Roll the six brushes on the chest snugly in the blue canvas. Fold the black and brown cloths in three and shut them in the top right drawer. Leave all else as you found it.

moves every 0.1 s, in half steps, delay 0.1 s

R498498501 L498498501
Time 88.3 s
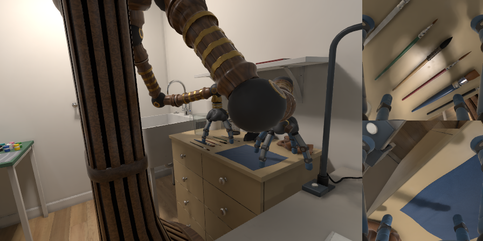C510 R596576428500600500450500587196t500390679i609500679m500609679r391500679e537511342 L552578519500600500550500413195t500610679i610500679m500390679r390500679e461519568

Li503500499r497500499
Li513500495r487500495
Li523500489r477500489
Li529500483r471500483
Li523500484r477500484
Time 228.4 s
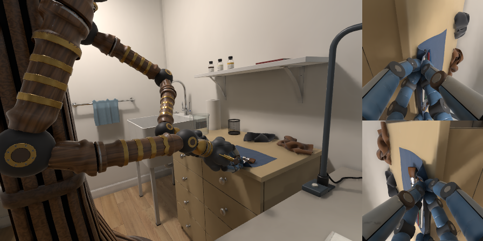C510 R555579429575550543434561544000t500494682i513503682m502512681r488501684e416527343 L534580466577550541498439579001t500508683i512498682m503487680r491498683e476485523

L499508502
R499512502
L499510504
hold
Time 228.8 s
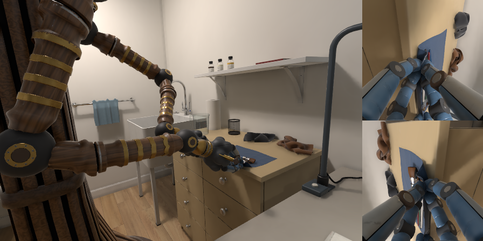C510 R555579429575550543434562544000t500494682i513503682m502512681r488501684e416527343 L534580466577550541498439579001t500508683i512498682m503487680r491498683e476485523

hold
hold
hold
hold
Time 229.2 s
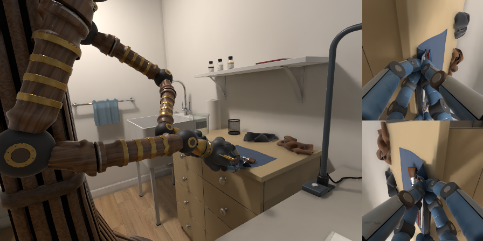C510 R555579429575550543434562544000t500494682i513503682m502512681r488501684e416527343 L534580466577550541498439579002t500509683i512498682m503487680r491498683e476485523

hold
hold
hold
hold
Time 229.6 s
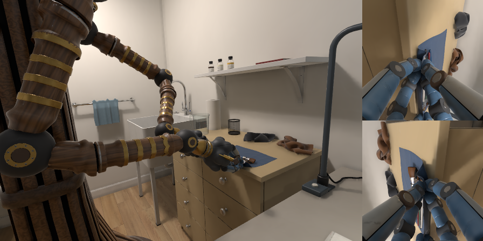C510 R555579429575550543434562544000t500494682i513503682m502512681r488501684e416527343 L534580466577550540498439579002t500509683i512498682m503487680r491498683e476485523

R501508502499500504500 L501506504499500502500
R501504502 L501502504499500504500
R501500502498498506500e508504502 L501496504496502505500
R501494502496498507500 L501492504496502507500
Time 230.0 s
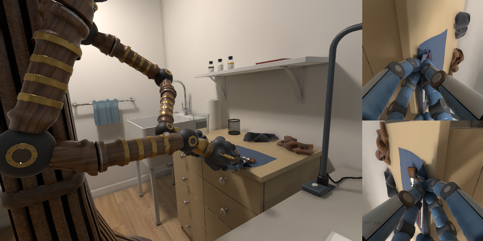C510 R555579429574551543433561543000t500494682i513503682m502512681r488501684e417527343 L534580467576552540500439579002t500509683i512498682m503487680r491498683e476484525

R501490502496498507500 L501488504496502507500
R501486502495498509500t500514493i479497488m498482490r524499488 L499484502495502509500t500484492i482502490m497513493r519502491
R501484502495498511500t500511495i483496491m498487493r519499491 L499484502493502510500t500487494i486502493m497509495r514502493
R505484504497498512500t500510495i485497492m498488493r517499492 L503484503493502510500
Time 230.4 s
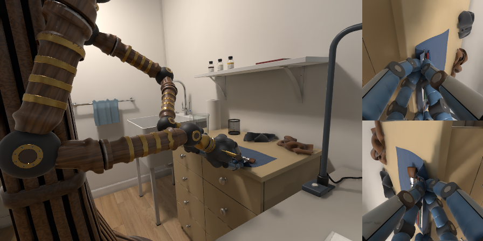C510 R556578430570558542429558540000t500494682i514504683m502512681r488501684e420528343 L535578467573558537505442582002t500509683i513498682m503487680r491498683e476480529

R507486506496498513500 L506486508493500510500
R507486504494498515500 L507488506490500512500e501472525
R508488507494498515500i484496491m498487493r518499492 L508488507490502512500
R508490507494500513500i484496492m498488494r517499492 L510488509492502512500i485502492m496511495r515502493
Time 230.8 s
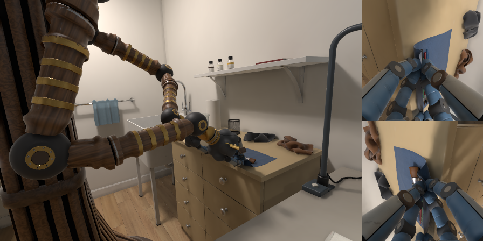C510 R558575431562567540422550536000t500494682i514503683m502512681r488501684e426530346 L537575468567567532511449585004t500509683i513498682m504486680r492498683e476475534

R510490507494500513500 L508490509492502514500m496510495r514502493
R509488505494498515500 L508490507490502514500
R510488507492498514500i484497491m498487493r518499491 L508492507490500512500
R510492507492500514500i484497492m498488494r518499492 L508492507492500512500r514502494
